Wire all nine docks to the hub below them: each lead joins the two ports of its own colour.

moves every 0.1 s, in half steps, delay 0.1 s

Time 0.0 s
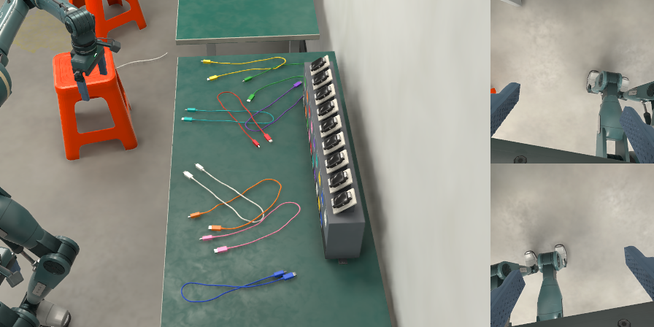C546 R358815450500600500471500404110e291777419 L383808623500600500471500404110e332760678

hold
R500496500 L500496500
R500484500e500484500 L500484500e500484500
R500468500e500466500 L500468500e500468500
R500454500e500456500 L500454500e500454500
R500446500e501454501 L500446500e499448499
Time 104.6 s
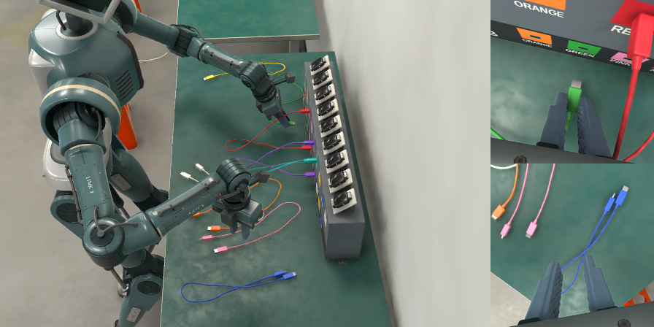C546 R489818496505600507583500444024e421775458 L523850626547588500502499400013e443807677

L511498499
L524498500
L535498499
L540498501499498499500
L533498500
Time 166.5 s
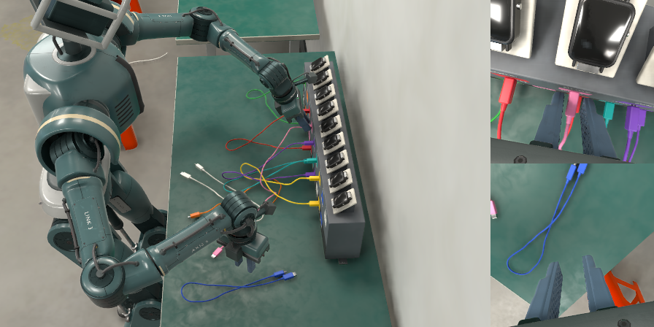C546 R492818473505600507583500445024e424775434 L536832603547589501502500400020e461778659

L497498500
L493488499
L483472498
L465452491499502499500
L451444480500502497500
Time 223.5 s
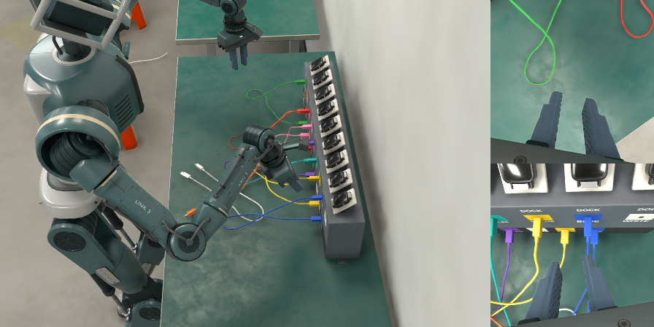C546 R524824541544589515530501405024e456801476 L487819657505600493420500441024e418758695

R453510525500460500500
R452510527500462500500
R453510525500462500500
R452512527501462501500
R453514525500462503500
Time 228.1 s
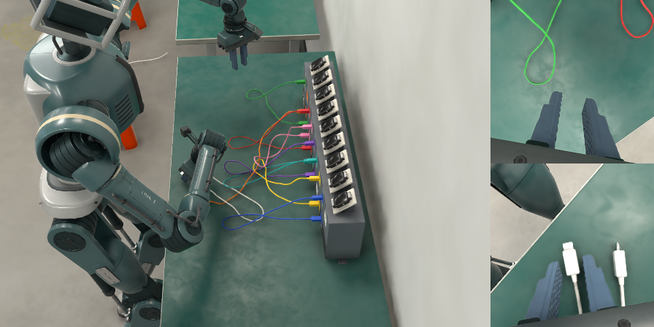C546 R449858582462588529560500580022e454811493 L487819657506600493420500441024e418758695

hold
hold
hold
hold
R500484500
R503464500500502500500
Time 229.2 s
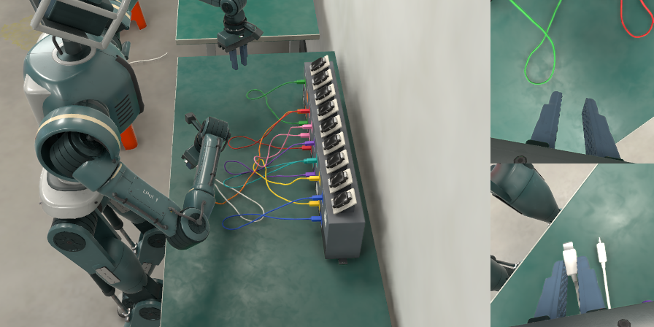C546 R457844582466588533569500572013e458806490 L487819657506600493420500441024e418758695

R586478491500538500500
R586478491500538500500
R584478490499540499500
R579480490499540499500
R576478490501538499500
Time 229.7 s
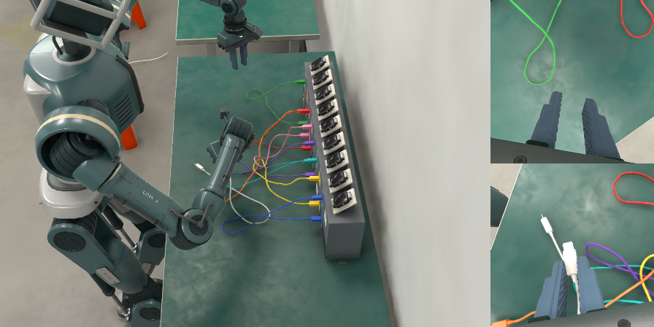C546 R480837579479588543590500543013e461802487 L487819657506600493420500441024e418758695

R573478490501538499500
R569478489499540499500
R565478491499540499500
R562478491500538500500
R560478490500538500500
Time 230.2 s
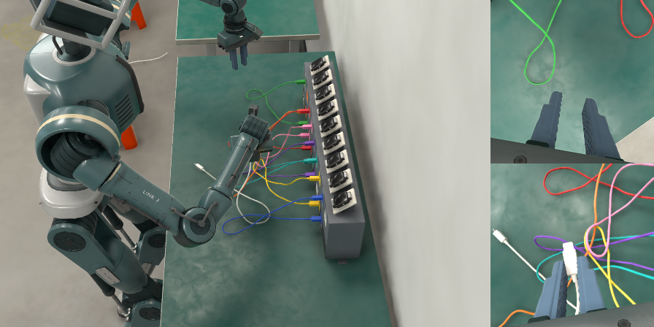C546 R498832576496588547600500509012e463799487 L487819657506600493420500441024e418758695

R556478488500538500500
R552480490500538497500
R548484489500538497500
R545486489500538500500
R540488488500540500500
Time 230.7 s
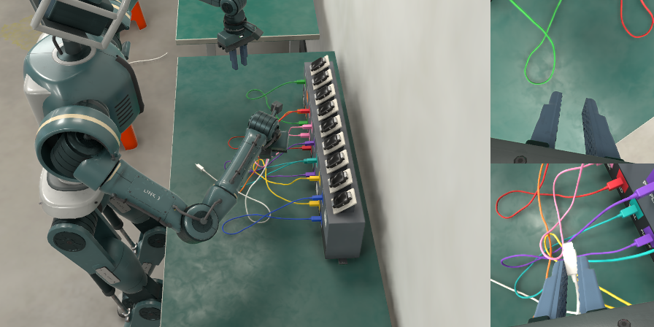C546 R512827573512588546597500475012e464797488 L487819657506600493420500441024e418758695

R536492490500540500500
R532494488500538500500
R530496487500538500500
R526498486499538499500
R522500487499538499500
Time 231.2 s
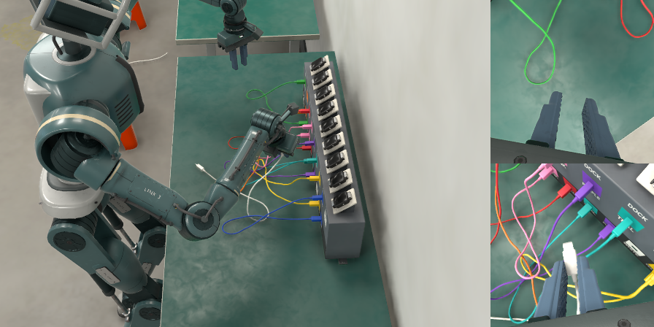C546 R521825570527588539582500443012e465797489 L487819657506600493420500441024e418758695

R519500488501538499500e502498504
R516500488501540499500
R515500486500540500500
R509500487500538500500
R508500485500538500500
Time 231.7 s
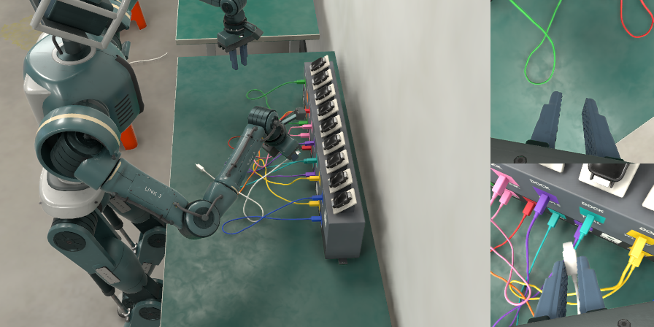C546 R525825567539588527557500418013e465798491 L487819657506600493420500441024e418758695

R505500486500538500500
R504500487499538499500
R501498487499538499500
R499500486500540500500
R498504485500540500500
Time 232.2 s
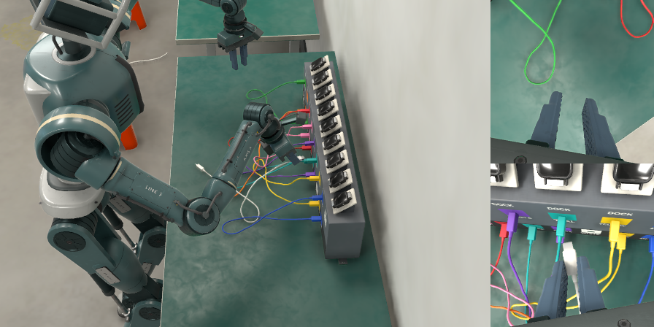C546 R526825563546588512526500403013e464799495 L487819657505600493420500441024e418758695

R498516487500536500500
R500552492500526500500
R503588497500514500500
R503606500
R500600500503502500500e476528497
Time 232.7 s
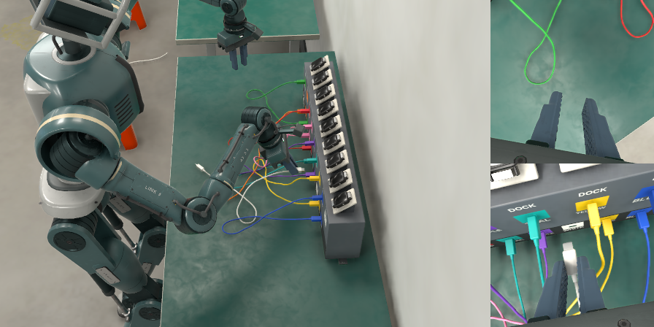C546 R526838561547588501502500400013e460806498 L487819657506600493420500441024e418758695

R490570493503500500500
R482536487
R484512491
hold
hold
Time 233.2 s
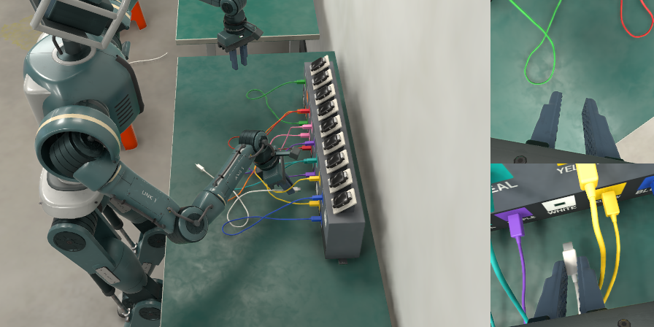C546 R524851559547588502502501400013e456809496 L487819657506600493420500441024e418758695

hold
hold
hold
hold
hold
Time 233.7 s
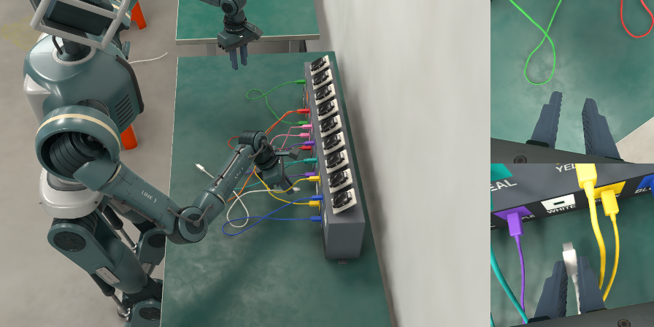C546 R524851559547588502502501400013e456809496 L487819657506600493420500441024e418758695

hold
hold
hold
hold
R511500499
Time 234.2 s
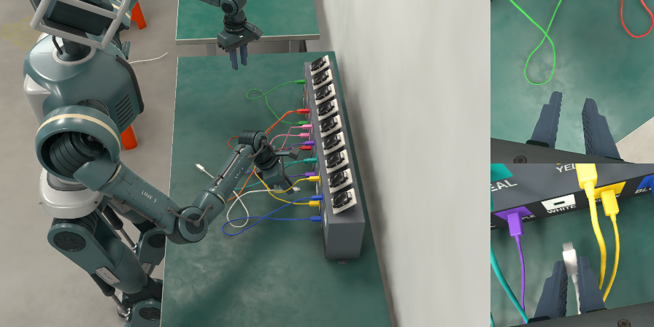C546 R524851559547588502502501400013e456809496 L487819657506600493420500441024e418758695

R527500500
R540498501
R544498502
R540498501
R534500498
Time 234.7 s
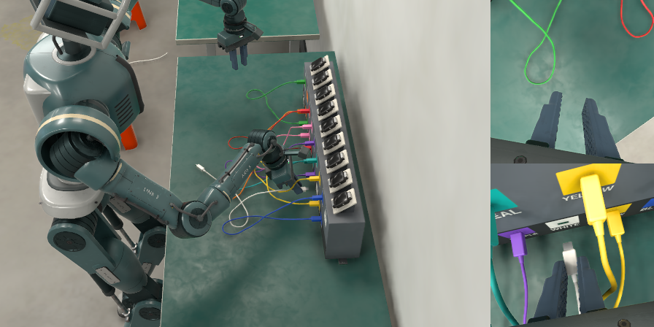C546 R532851560547588501502501400013e460806500 L487819657506600493420500441024e418758695

R524500500
R520500502
R521502500500500497500
R527502500501500496500
R531502498501500493500
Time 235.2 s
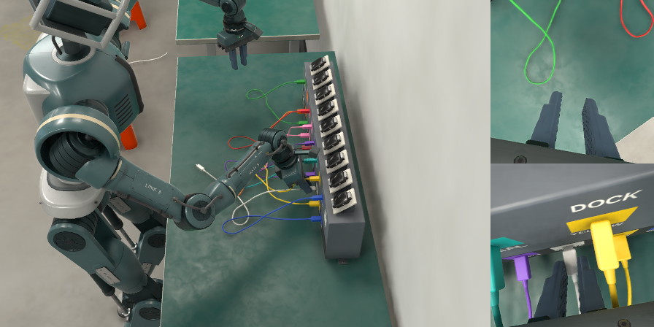C546 R537850560547588502502501400013e461804502 L487818657506600493420501441024e418758695

R531502498
R534502498
R531502498
R518502498501498496500
R507502498501498499500
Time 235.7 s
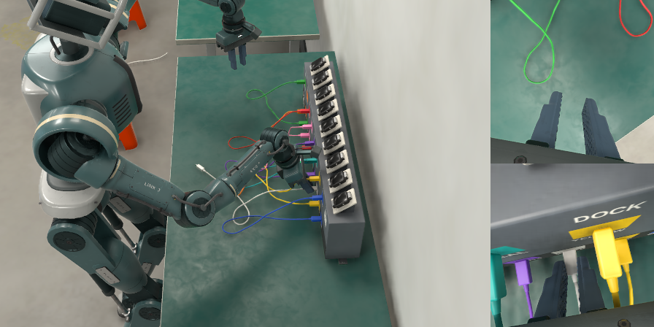C546 R537850560546589501501501400013e462804503 L487818657506600493420501441024e418758695

R504502498
hold
hold
hold
R506502500500500500511
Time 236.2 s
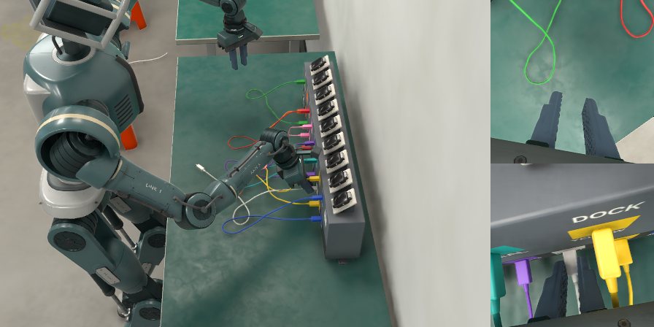C546 R537850560547588502502501400013e461804502 L487819657506600493420500441024e418758695

hold
R503502500
hold
R499498499
R493486499
R486468498
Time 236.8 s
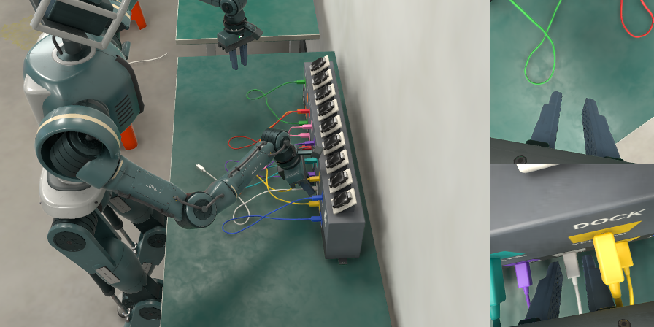C546 R538850560547588502502501400023e462804502 L487819657506600493420500441024e418758695

R474440499e506490476
R463416499e508484473
R453404501499494499500e508484473
R448410504500486500497e507486474
R447440509500476500500
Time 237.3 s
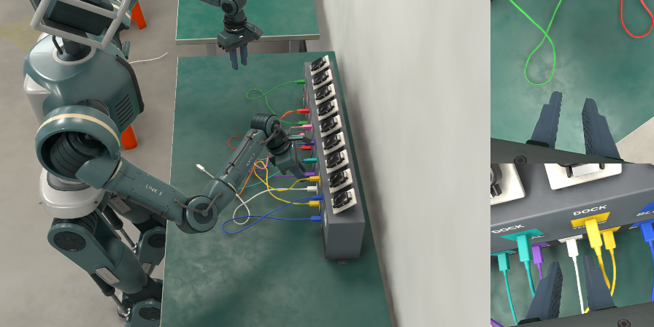C546 R529831560547588503505501400023e463801495 L487819657506600493420500441024e418758695

R453472514499466501500
R456496517499460501500
R460504518499460501500
R460508518500462500500
R461508516500462500500
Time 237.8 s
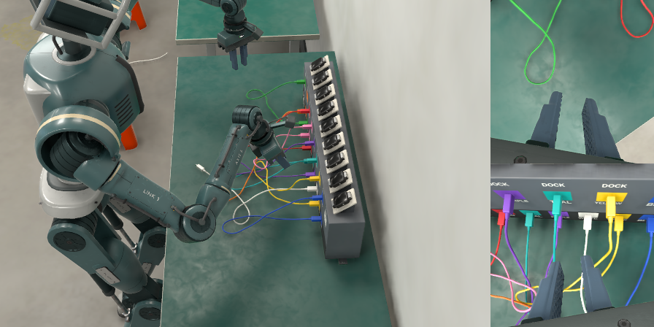C546 R517826563544588517536501407020e461802489 L487819657505600493420500441024e418758695

R463508518501462501500
R463510518500462503500
R460512518499460501500
R460512518500460500500
R460512518500460500500
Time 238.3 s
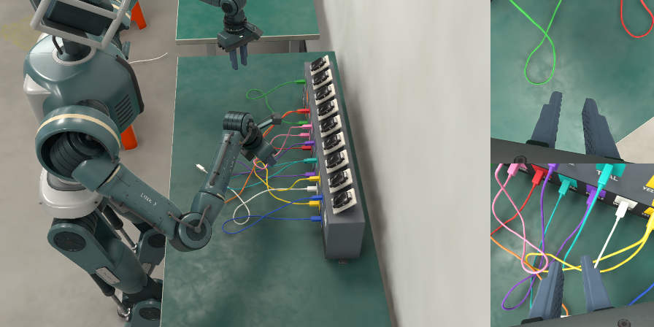C546 R507829568535588531566501425020e459803484 L487819657506600493420500441024e418758695

R461512516500462500500
R461514516500462500500
R461516516500462500500
R461514516501460501500
R461514516500460503500
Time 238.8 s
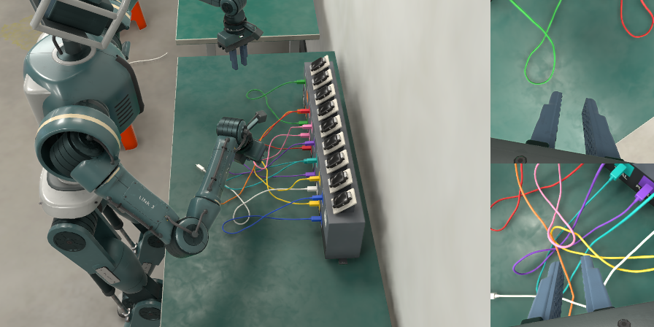C546 R497832572523588541588500452020e457803481 L487819657506600493420500441024e418758695

R461514516499462501500
R461514516500462500500
R461514516500462500500
R461516513500462500500
R461514516500462500500
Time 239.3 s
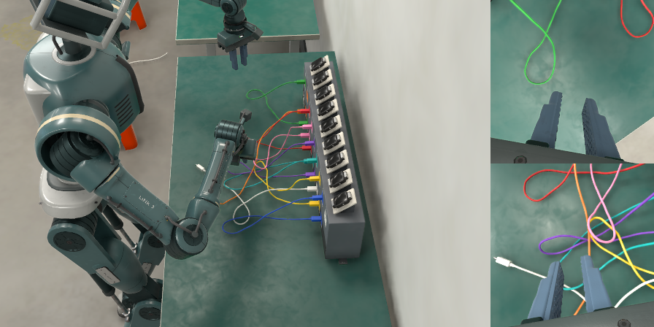C546 R487836577507588546599500485020e457803482 L487819657506600493420500441024e418758695

R461514516500460500500
R461514516500460500500
R461512516500462500500
R461512516500462500500
R464514516500462500500
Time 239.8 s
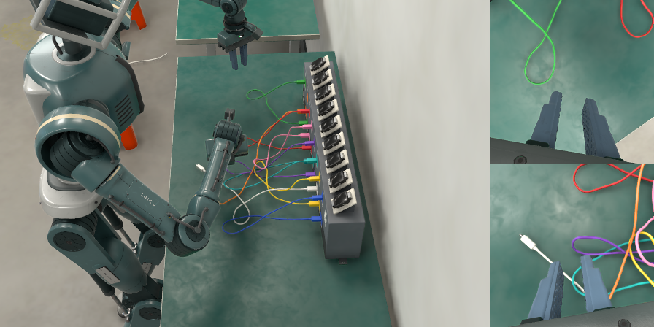C546 R476839581491588546598500520020e459803485 L487819657506600493420500441024e418758695

R463514518501460501500
R463512518501460501500
R463514518500462500500
R463514518500462500500
R464512516500462500500
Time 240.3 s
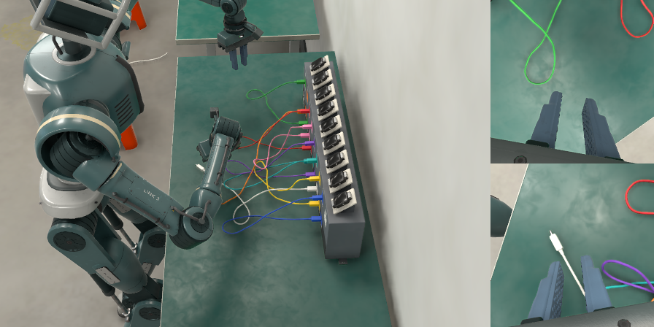C546 R467843585475588540585500553020e461803492 L487819657506600493420500441024e418758695

R468514514500466500500
R478522513500476500500
R489528506500488500500
R496520502
R499508499
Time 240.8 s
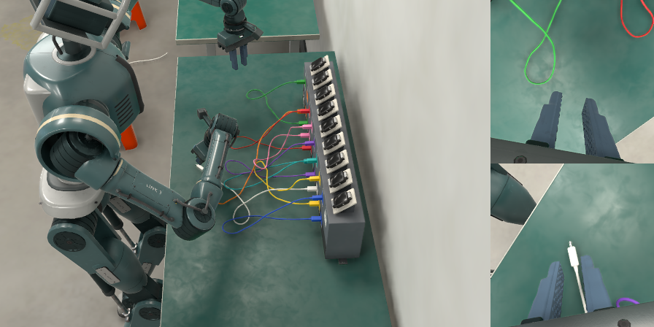C546 R461848588467588534571500570020e461804496 L487819657506600493420500441024e418758695

R500500500500500500500
hold
R499502501
R496510504501500501500
R493522507501498501500
R492532509
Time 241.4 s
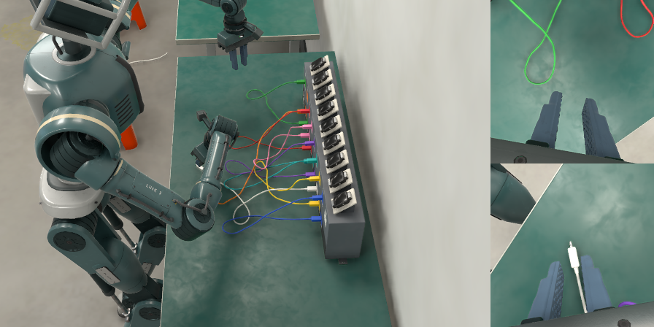C546 R460850589466588534571500571020e460805497 L487819657506600493420500441024e418758695

R493536507
R496532504501500501500
R499526501
hold
R500504500
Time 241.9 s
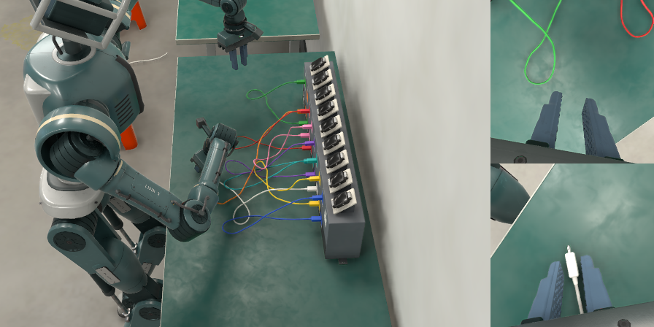C546 R459858590465587534570500571020e458808498 L487819657506600493420500441024e418758695

hold
R500500500500500500479
hold
hold
hold
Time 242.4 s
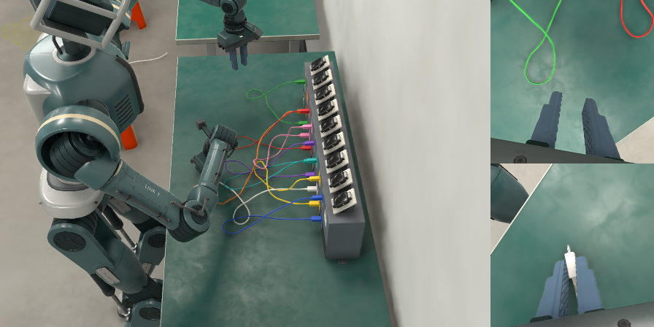C546 R459858590466587535570500571009e458808498 L487819657506600493420500441024e418758695

hold
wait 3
R500484500
R501468493500502500500
R502466459499514499500
R501472423499526499500
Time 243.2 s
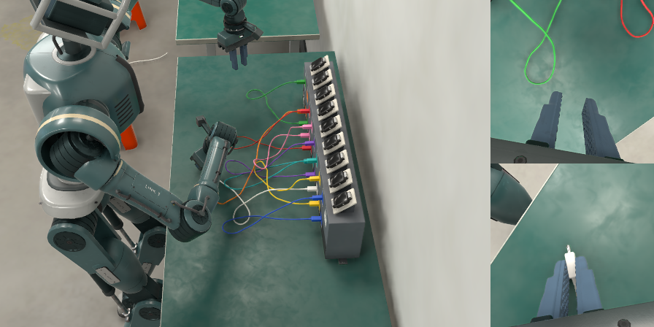C546 R459853587467588535573499568009e458807494 L487819658505600493420500441024e418758695

R503478401500534500500
R503480395499538501500
R503482392499538501500
R503482392499538501500e446466387
R503482392499538501500
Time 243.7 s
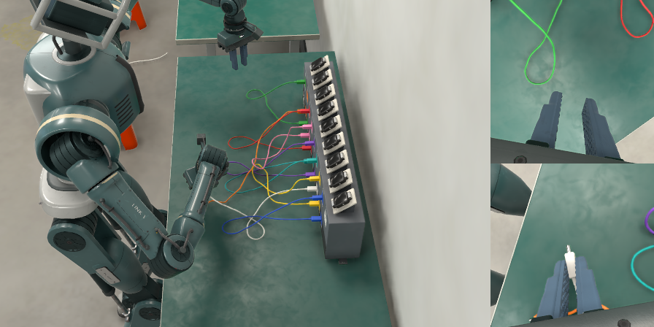C546 R460848560481588544591500541009e447802464 L487819657506600493420500441024e418758695

R504480394499538501500
R504482394499538501500
R504480394500536500500
R504468409499532499500
R503454433497524500500
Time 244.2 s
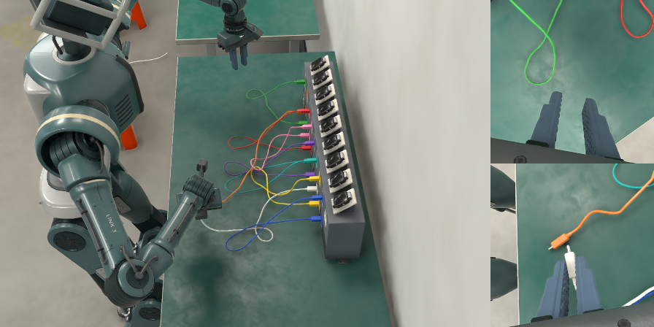C546 R462842532496588547600500509009e428787440 L487819657506600493420500441024e418758695

R508444464499518501500
R516444485500516500500
R532462494500524500500
R544482493500532500500
R551494492500538500500
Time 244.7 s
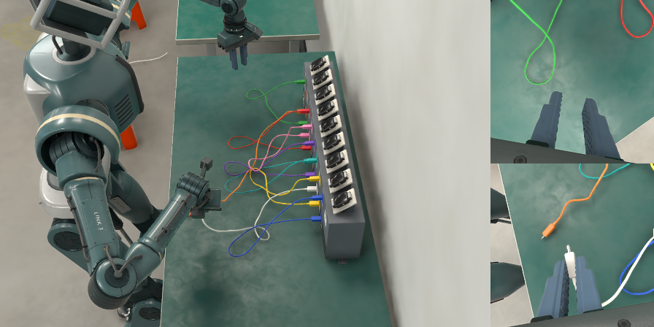C546 R468830527506588547599500488009e426780436 L487819657506600493420500441024e418758695

R552496493500540500500
R552494493500540500500
R551494492501538499500
R548496492500534497500
R544496493499532499500
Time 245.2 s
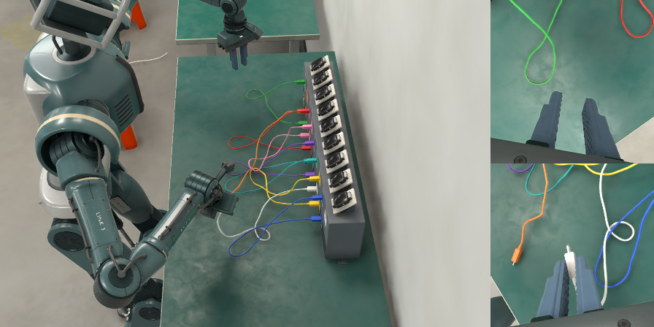C546 R481829525521588543589500455009e428782438 L487819657506600493420500441024e418758695

R541496494499530499500
R539496492500530500500
R542496492500532500500
R545496492500536500500
R548494492500536497500
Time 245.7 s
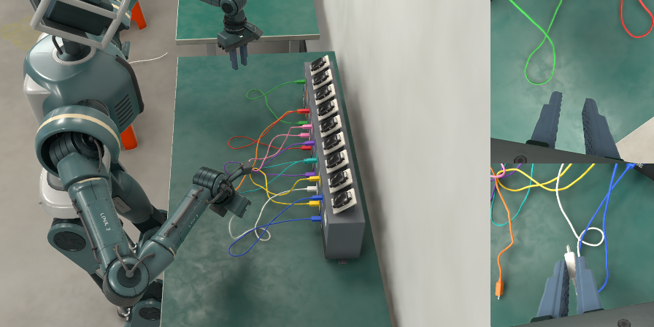C546 R492828523532588535572501431009e432785441 L487819657506600493420500441024e418758695

R548494492500536497500
R541496494500530500500
R535496494500528500500
R539496492500530500500e524506516
R546494490500534497500
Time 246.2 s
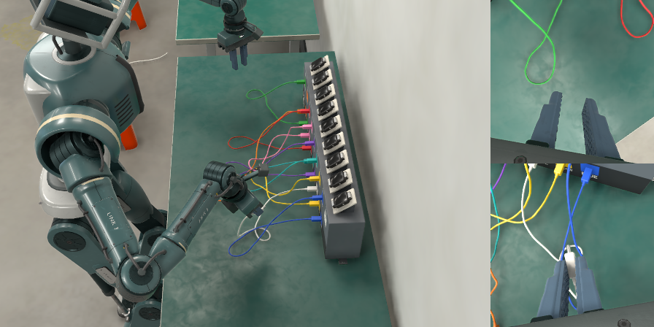C546 R503827521541588524549501413009e438788446 L487819657506600493420500441024e418758695

R552494490500538497500
R552494493501540499500
R552492493500540500500
R553496491500538500500
R555508493501534499500
